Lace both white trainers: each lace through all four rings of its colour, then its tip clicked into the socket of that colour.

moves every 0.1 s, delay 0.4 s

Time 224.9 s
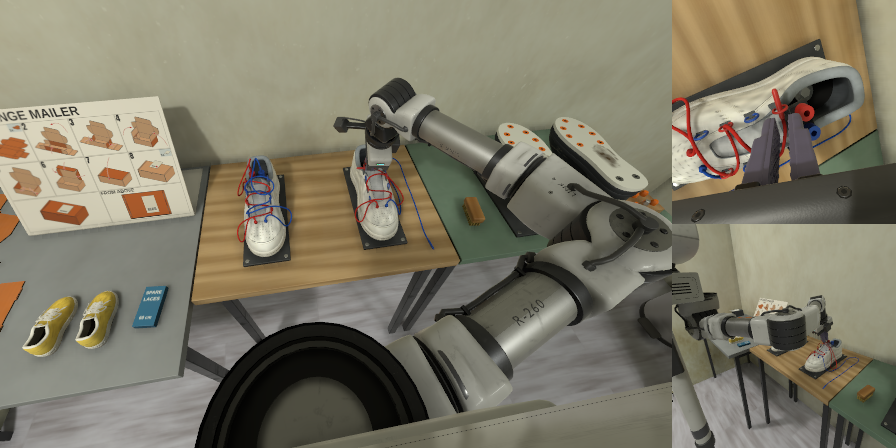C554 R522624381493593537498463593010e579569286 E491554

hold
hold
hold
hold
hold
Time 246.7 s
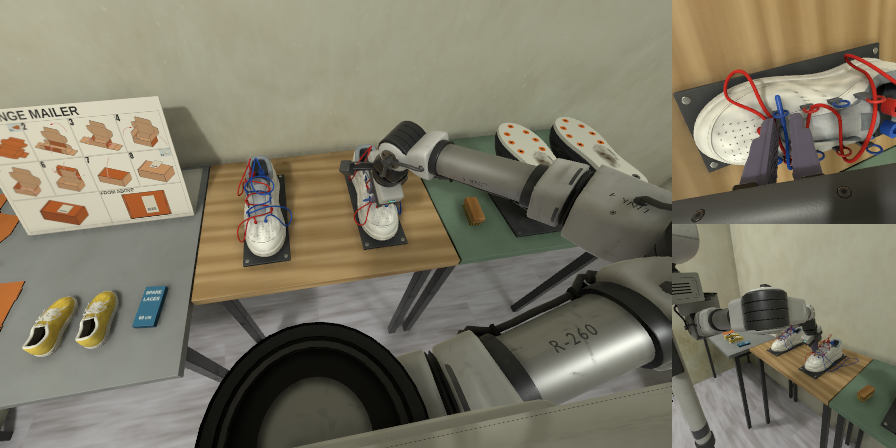C554 R524632362491593536481463591013e582554271 E491554

R501508504501501497500e496505509
R502504502
R501502501500500500487
hold
hold
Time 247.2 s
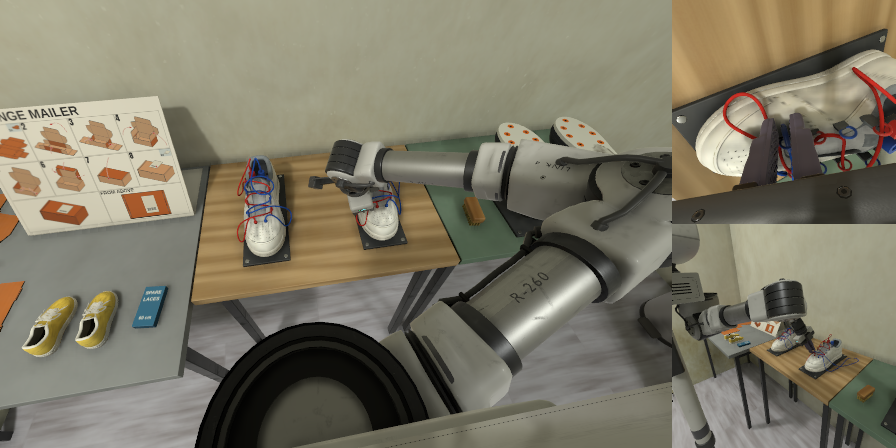C554 R519637362519589541481463591013e575552287 E491554

hold
hold
hold
hold
hold
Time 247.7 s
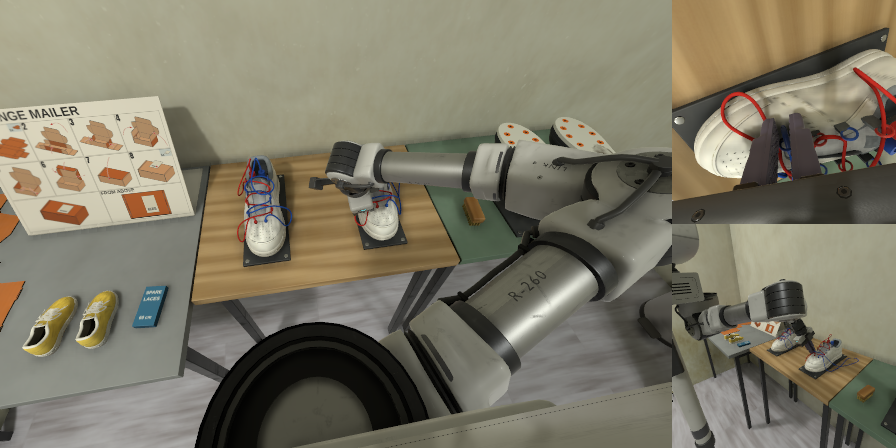C554 R519638362520589540481463591006e575553288 E491554

R490500500497497510500
R479498495493494519500
R472500481488491516500
R471504468485488508500
R478513457483490502500
R490520450483494498500
R499525448485497497500
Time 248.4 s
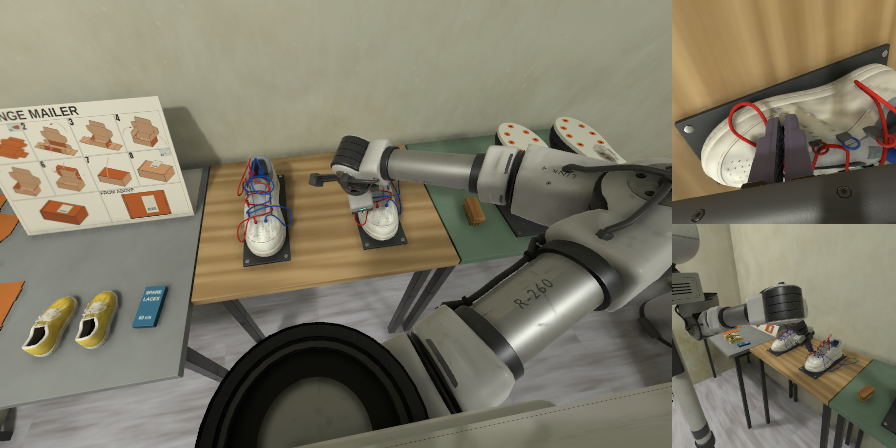C554 R515637361506593537482465592004e577555285 E491554

R502526454486499497500
R498524480490500498500
R492521507495500499500
R491519517498500500500
R494515514500500500514
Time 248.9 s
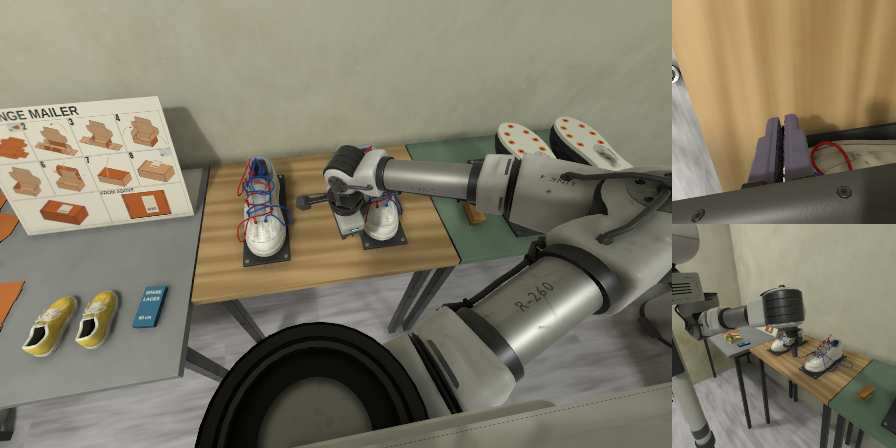C554 R506644339499600510470490595004e577556285 E491554

R497508508
hold
hold
R500501500
hold
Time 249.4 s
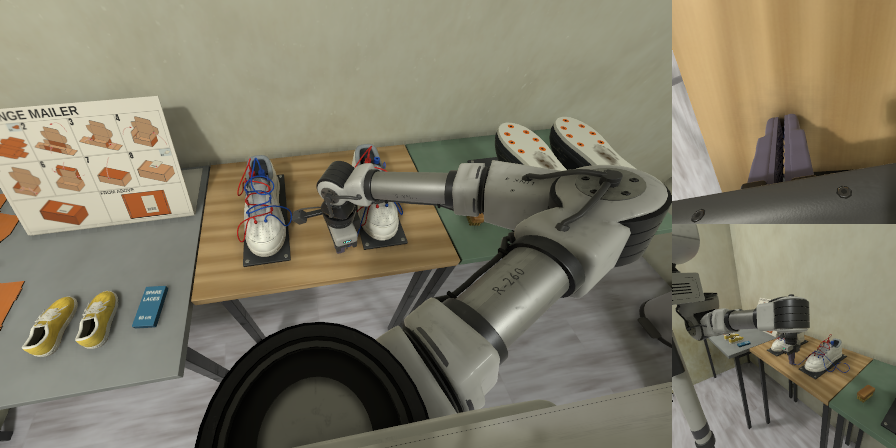C554 R503655338500600500470500595004e574563293 E491554

hold
R504496501
R509492503
R516493507
R520497510
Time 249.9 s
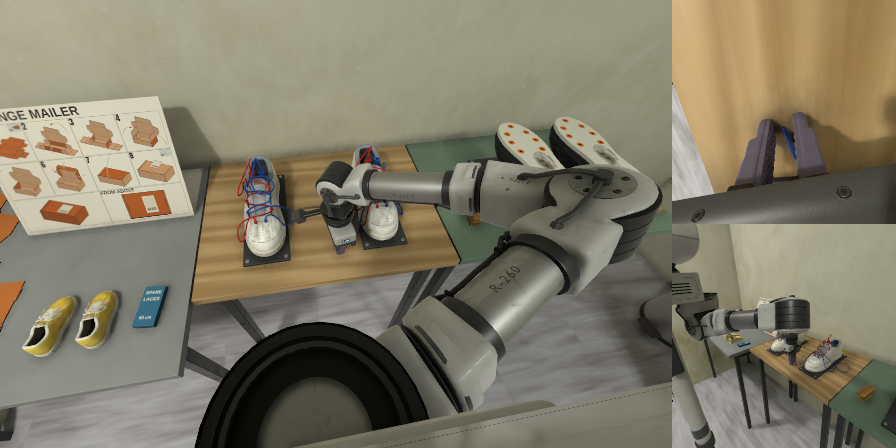C554 R503656339500600500470500595018e573563294 E491554

R514500507
R505500503
hold
hold
R500506500499489500500
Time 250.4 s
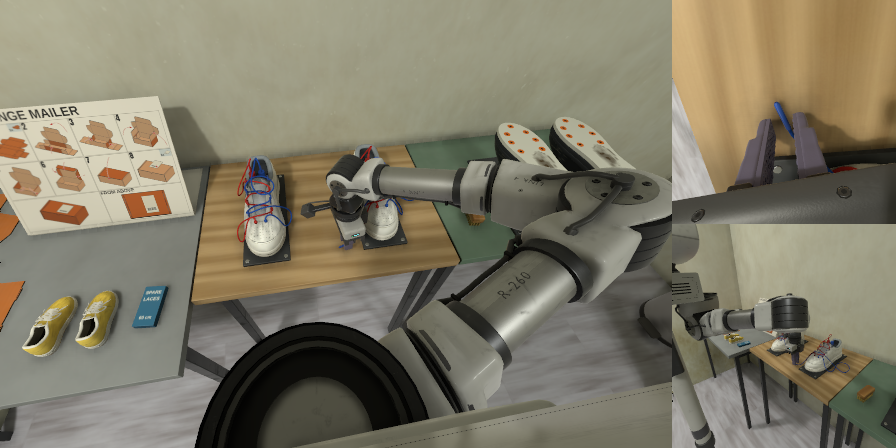C554 R509654341500600500470500595018e575561290 E491554

R500511501499480500482
R500509501500485500500
R500503500500494500500
hold
hold
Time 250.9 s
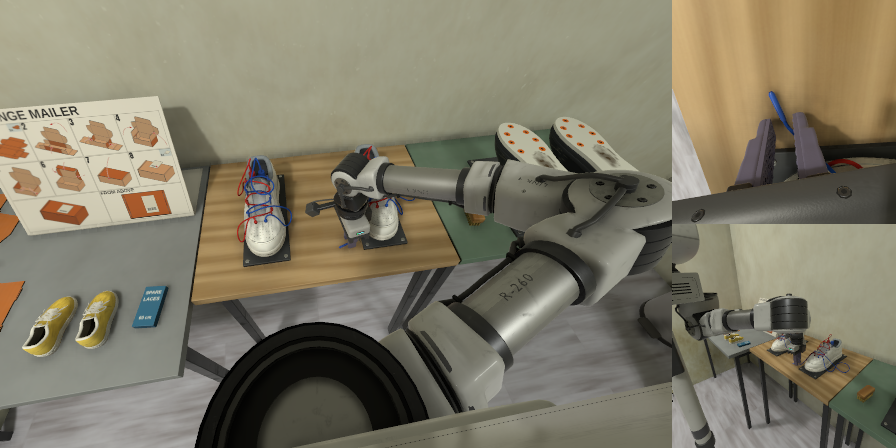C554 R510654342500600500464500593018e576562290 E491554

hold
hold
hold
R496485498
R490466496500501500500
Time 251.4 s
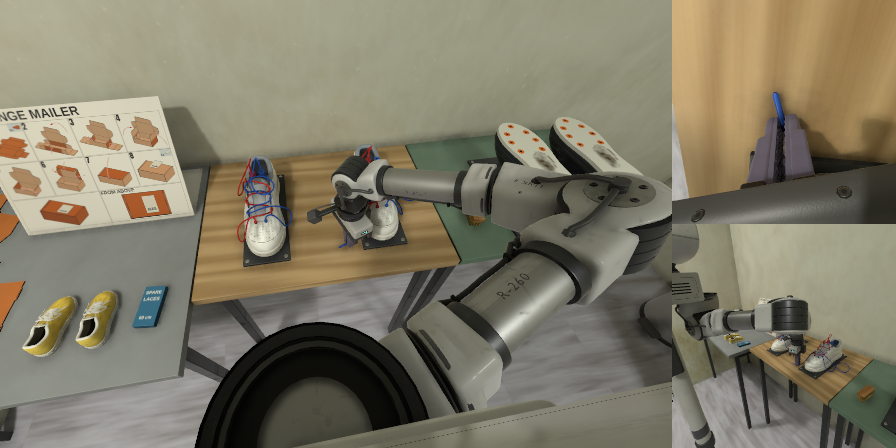C554 R510656343500600500451500587005e575563291 E491554

R483449494502503500500
R478442491503506501500e497471492
R473439488504508502500e497477492
R470438486505509502500e499486494
R470437485506509502500e497490498
R470436486506509502500e495492503
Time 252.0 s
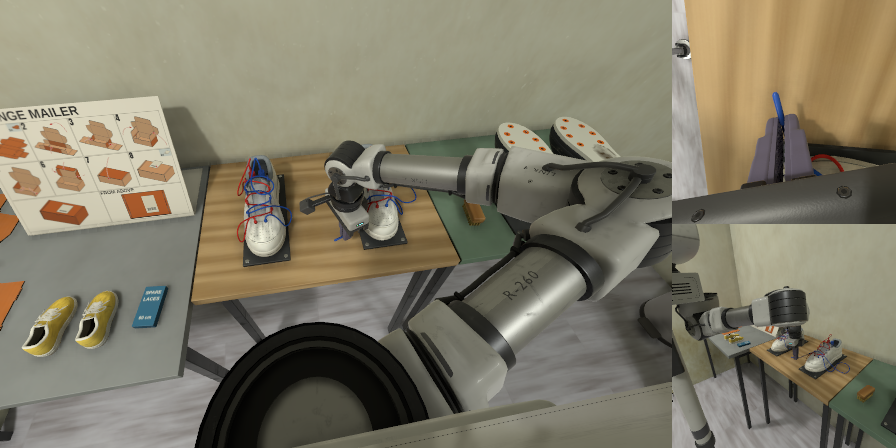C554 R506643341500600501453499588004e574555289 E491554

R469436486505509503500e492496510
R469436485505510503500e488490512
R470436485505510503500e484488516
R470436485505509503500e480482516
R469436486505509503500e478471510
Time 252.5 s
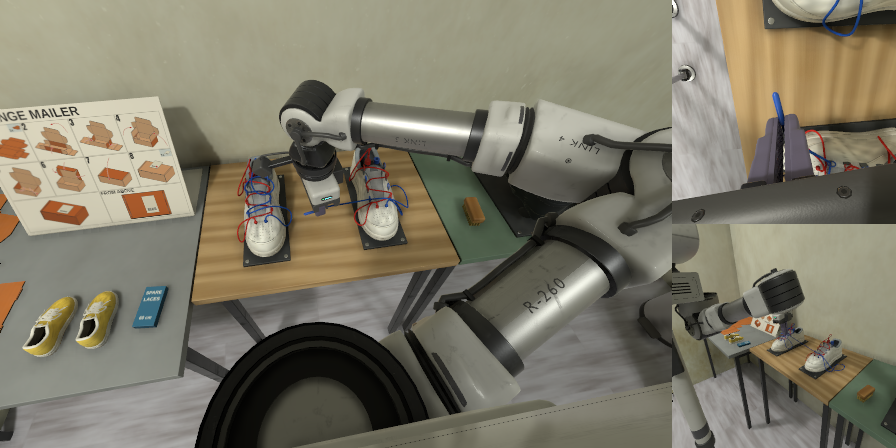C554 R492610334498599512467489594004e573547287 E491554

R469436486505509503500e473473514
R470438485505509504500e472474512
R473443487505508504500e473471504
R480457490504506503500e478480505
R487473493502504502500e483494511
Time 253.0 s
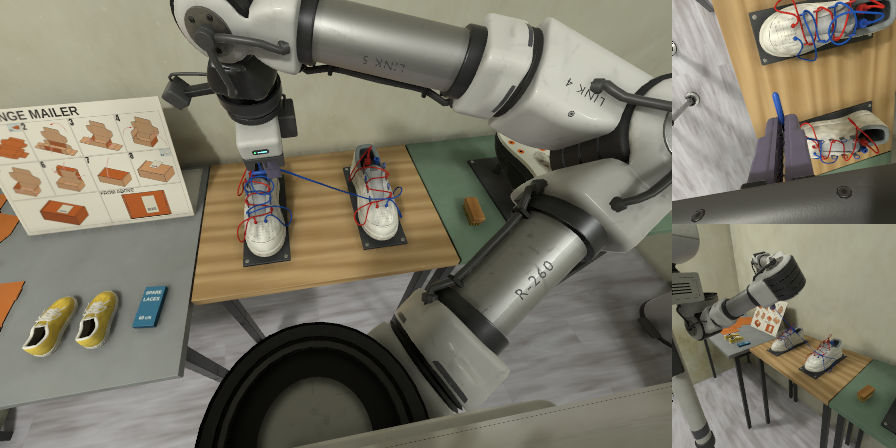C554 R476576327497598522484478596004e564537293 E491554

R492484497501503501500e489497508
R495490499501503501500
R501501502501506502500
R508515507500513504500
R517533516500524508500
